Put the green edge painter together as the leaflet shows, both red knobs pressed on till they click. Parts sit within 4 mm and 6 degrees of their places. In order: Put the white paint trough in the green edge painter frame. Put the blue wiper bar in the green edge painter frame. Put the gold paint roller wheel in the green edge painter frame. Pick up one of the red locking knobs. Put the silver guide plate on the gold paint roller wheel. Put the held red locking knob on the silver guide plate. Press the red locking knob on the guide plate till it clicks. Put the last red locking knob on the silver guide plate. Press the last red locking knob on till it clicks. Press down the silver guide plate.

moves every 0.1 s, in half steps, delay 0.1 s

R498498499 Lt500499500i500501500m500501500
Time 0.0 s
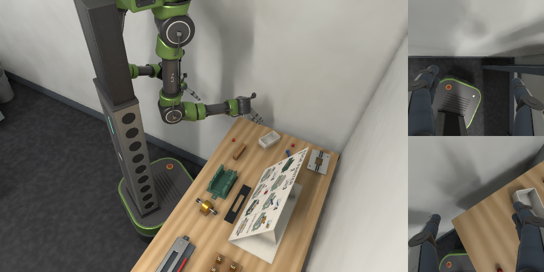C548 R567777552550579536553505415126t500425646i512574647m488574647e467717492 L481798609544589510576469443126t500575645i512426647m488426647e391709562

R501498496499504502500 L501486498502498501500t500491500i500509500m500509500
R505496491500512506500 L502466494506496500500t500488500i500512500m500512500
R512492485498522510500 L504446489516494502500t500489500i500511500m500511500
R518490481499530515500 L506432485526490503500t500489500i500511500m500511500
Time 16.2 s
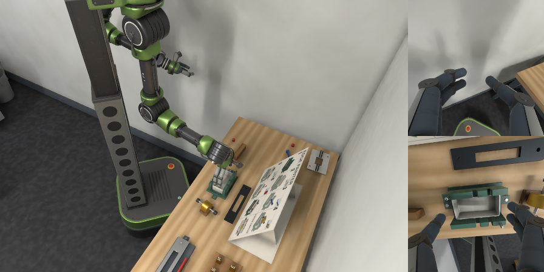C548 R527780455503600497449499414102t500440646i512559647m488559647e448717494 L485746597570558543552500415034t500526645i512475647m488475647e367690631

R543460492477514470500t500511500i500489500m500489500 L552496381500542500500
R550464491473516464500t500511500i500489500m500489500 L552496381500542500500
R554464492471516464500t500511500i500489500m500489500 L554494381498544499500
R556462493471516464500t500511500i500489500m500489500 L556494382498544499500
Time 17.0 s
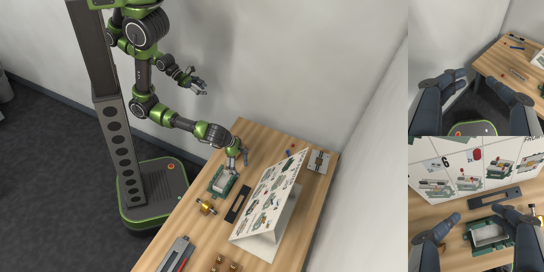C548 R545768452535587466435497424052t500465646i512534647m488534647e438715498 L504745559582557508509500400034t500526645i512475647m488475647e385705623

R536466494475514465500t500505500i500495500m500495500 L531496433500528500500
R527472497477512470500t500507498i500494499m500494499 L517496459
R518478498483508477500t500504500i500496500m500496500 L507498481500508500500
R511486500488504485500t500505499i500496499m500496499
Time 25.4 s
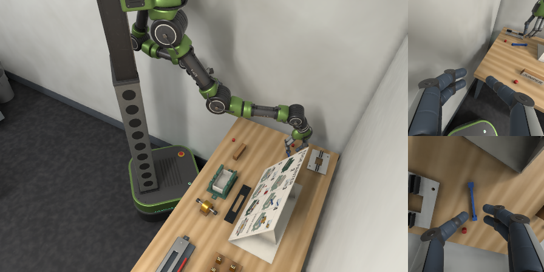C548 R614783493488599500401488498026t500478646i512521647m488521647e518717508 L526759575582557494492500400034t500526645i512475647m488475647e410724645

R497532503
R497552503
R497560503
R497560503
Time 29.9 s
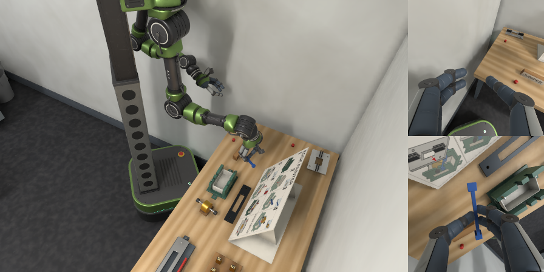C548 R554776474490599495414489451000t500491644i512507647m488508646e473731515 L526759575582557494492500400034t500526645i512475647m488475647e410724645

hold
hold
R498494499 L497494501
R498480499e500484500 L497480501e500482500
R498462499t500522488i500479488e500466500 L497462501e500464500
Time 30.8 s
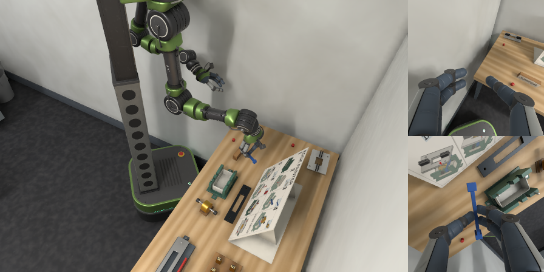C548 R554765474490599494414488451000t500491644i512507646m488508646e473722515 L526749575582557494492500400034t500526645i512475647m488475647e410715645

R498468499e499458502 L497468501e500458500
hold
R497494501
hold
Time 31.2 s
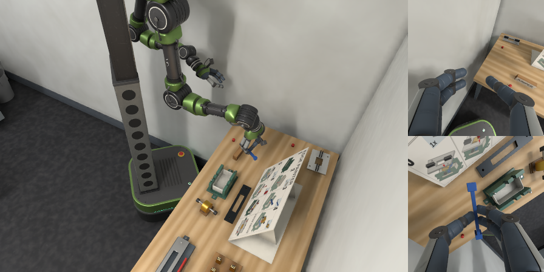C548 R554761474490599494414488451000t500491644i512507646m488508646e473717515 L526745575582557494492500400034t500526645i512475647m488475647e410710645

hold
hold
R479506488498490499500
R457514471496480499500
R430526453496470499500
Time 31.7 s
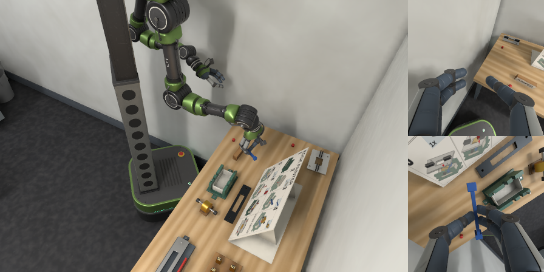C548 R551762472490599493416488447000t500491644i512507646m488508646e472717516 L526745575582557494492500400034t500526645i512475647m488475647e410710645

R410532437494462498500
R396538430494456498500
R391540426492452497500
R393536426492452497500
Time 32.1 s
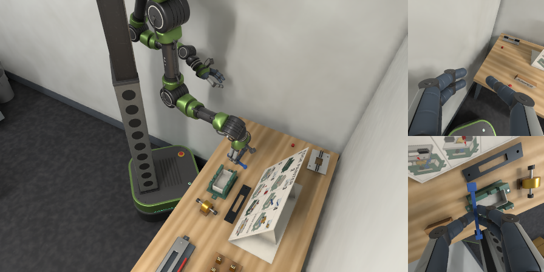C548 R535768460494599488431487429000t500491644i512507646m488508646e469717518 L525745575582557494492500400034t500526645i512475647m488475647e410710645

R402532432492456497500
R427534450494468500500
R453538470497480501500m500480489
R480534486497490501500
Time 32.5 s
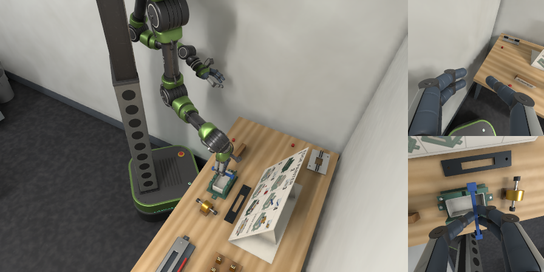C548 R522775451499599484447486416000t500491644i512507646m488508646e469717518 L525745575582557494492500400034t500526645i512475647m488475647e410710645

R491526495
R498516499
R497510501
R500508500
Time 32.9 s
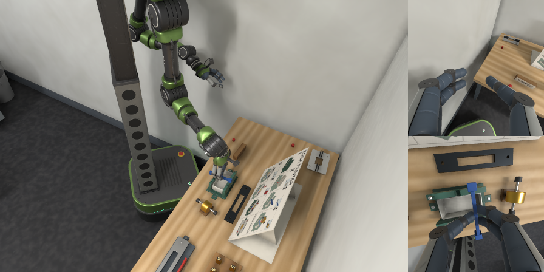C548 R521778450499599483449485416000t500491644i512507646m488508646e469717518 L526745575582557494492500400034t500526645i512475647m488475647e410710645

R500506500
R500504500
R497502501
R497502501
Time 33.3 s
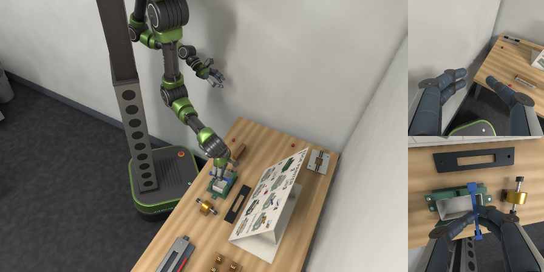C548 R521779450499599483448485416000t500491644i512507646m488508646e469717518 L526745575582557494492500400034t500526645i512475647m488475647e410710645

hold
hold
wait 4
R499510502
R499520502
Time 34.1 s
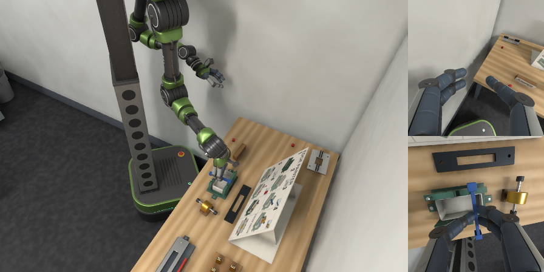C548 R521780450499599483448485416000t500491644i512507646m488508646e469717518 L526745575582557494492500400034t500526645i512475647m488475647e410710645

R499524502
R500520500
R498516499
R498514499
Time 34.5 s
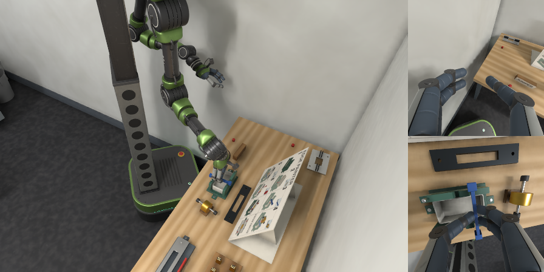C548 R521784450499599483448485416000t500491644i512507646m488508646e469717518 L526745575582557494492500400034t500526645i512475647m488475647e410710645

R500510500
R505506498
R505504498
R503504499502500501500
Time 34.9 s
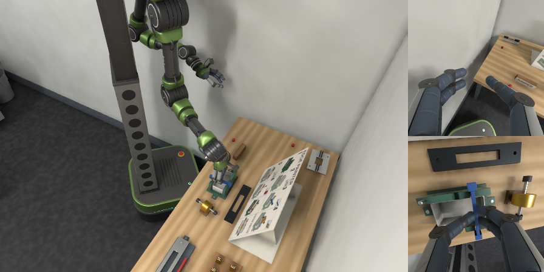C548 R522786449499599483448485416000t500491644i512507646m488508646e470717517 L525745575582557494492500400034t500526645i512475647m488475647e410710645

R500508500503500503500
R500510500504500506500
R500512500504500508500
R500512500504500508500
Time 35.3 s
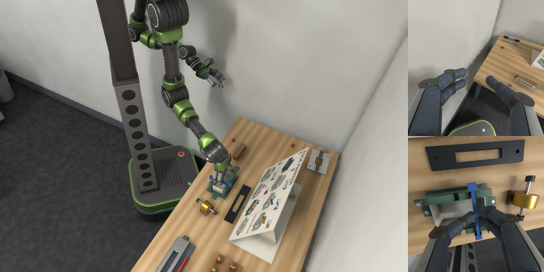C548 R522787449496599485449485415000t500491644i512507646m488508646e471717515 L525745575582557494492500400034t500526645i512475647m488475647e410710645

R499512502504500506500
R497510501
R497506501503500503500
hold
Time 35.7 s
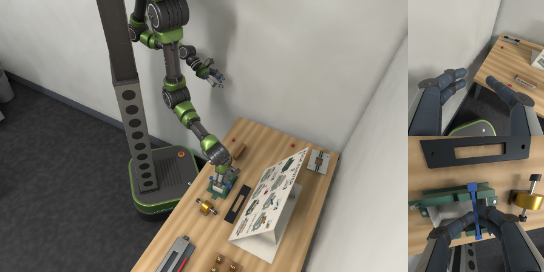C548 R522789449493599487449485415000t500491644i512507646m488508646e472717514 L526745575582557494492500400034t500526645i512475647m488475647e410710645

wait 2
R499500502t500511495i500489495m500490496
R500502500t500499500i500499500m500499500
Rt500499500i500501500m500501500
Rt500498500i500502500m500503500
Rt500497500i500503500m500504500
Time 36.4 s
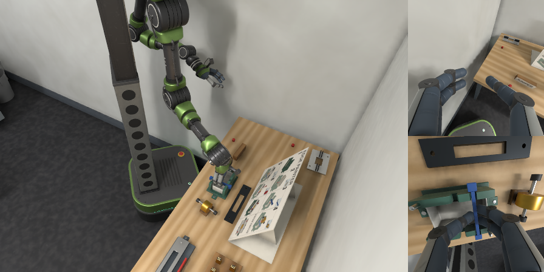C548 R522789449492599488449485415003t500489645i512509647m488509647e472717513 L525745575582557494492500400034t500526645i512475647m488475647e410710645

Rt500495500i500507500m500505500 L500498500
Rt500495501
R497498501t500497501m500503500
R497486501
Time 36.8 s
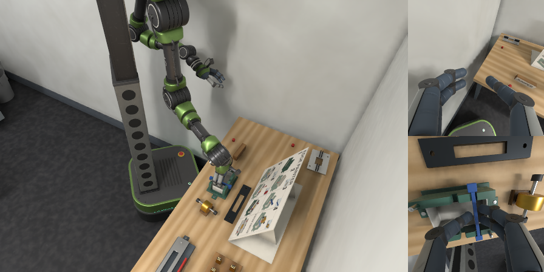C548 R522790449492599488449485415013t500484645i512514647m488514647e472717513 L526745575582557494492500400034t500526645i512475647m488475647e410710645

R497466501
R498446499499504497500t500492500i500508500m500509500
R495434496497508497500t500484500i500516500m500517500
R491436490494518493500t500485500i500515500m500516500
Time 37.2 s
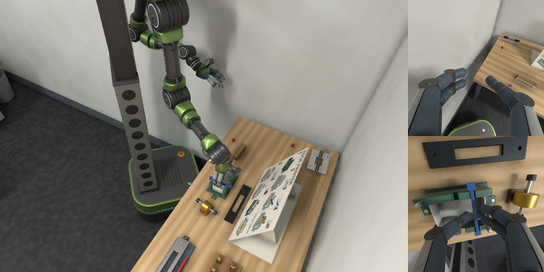C548 R522785449492599488449485415019t500481646i512518647m488517647e472717514 L526745575582557494492500400034t500526645i512475647m488475647e410710645

R487450484491528490500t500490500
R482468479489538490500
R482480474487542489500
R483488472487544489500
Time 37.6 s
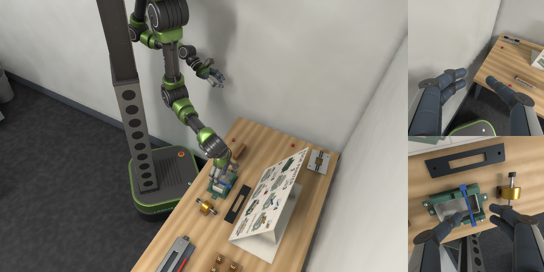C548 R520776446495598483434484426049t500466646i512532647m488533647e469717518 L526745575582557494492500400034t500526645i512475647m488475647e410710645

R483492472486546491500
R483494472488546491500
R483496472488546491500
R483498472490546492500
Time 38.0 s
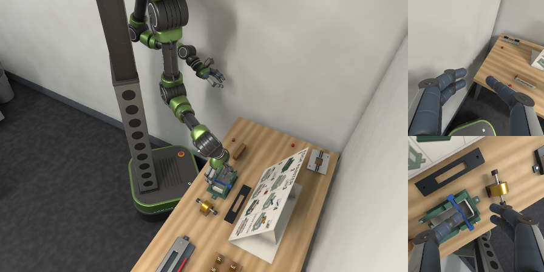C548 R517775441495597478416484448050t500466646i512533647m488533647e467717522 L526745575582557494492500400034t500526645i512475647m488475647e410710645

R484500473491546495500
R484500475493546495500
R484500473495548496500
R484502473498548495500
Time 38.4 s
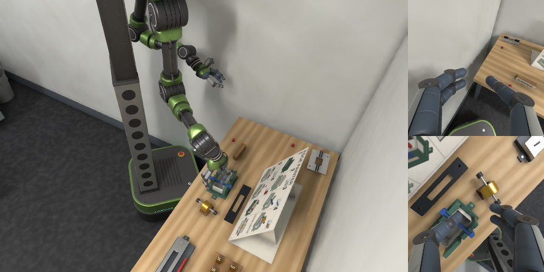C548 R514775436492597475405485473050t500466646i512533647m488533647e466717524 L526745575582557494492500400034t500526645i512475647m488475647e410710645

R484502473500548494500
R484502473503546492500
R486500474505546491500
R486500474507546492500
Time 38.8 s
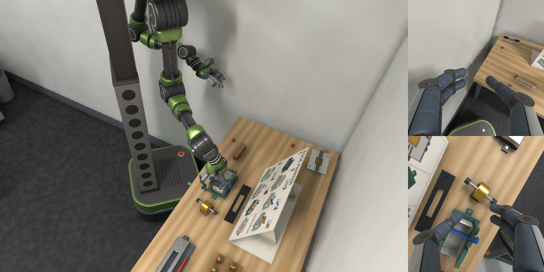C548 R512775432489597478401489500050t500466646i512533647m488533647e467717523 L526745575582557494492500400034t500526645i512475647m488475647e410710645

R486500474507546492500
R486500476510546491500
R486498476510546491500
R486498476510546489500
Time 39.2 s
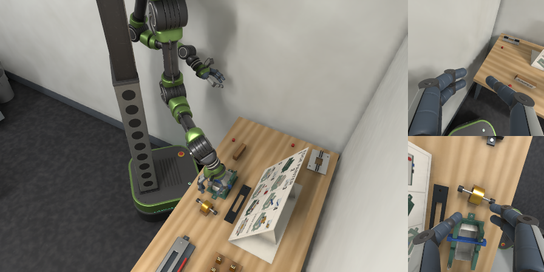C548 R510775427489599487404493527050t500466646i512533647m488533647e468717520 L526745575582557494492500400034t500526645i512475647m488475647e410710645

R486498476512544490500
R487500476512544490500
R487502476512542490500
R490512481512534492500
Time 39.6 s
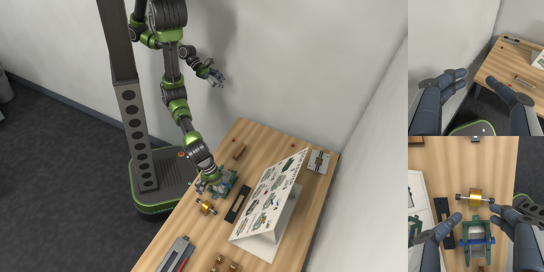C548 R508775424493600495412496548050t500466646i512533647m488533647e469717517 L526745575582557494492500400034t500526645i512475647m488475647e410710645

R491520484509526493500
R495528492
R497528497501508498500
R497524501
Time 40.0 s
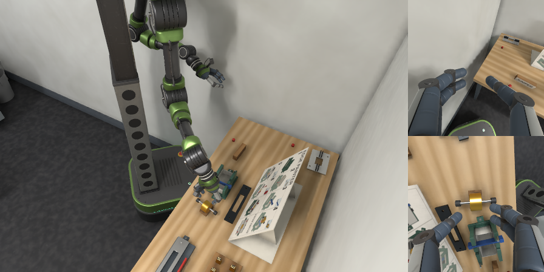C548 R507778421497600502422496562050t500466646i512533647m488533647e470717514 L526745575582557494492500400034t500526645i512475647m488475647e410710645

R499516502
R499512502
hold
hold
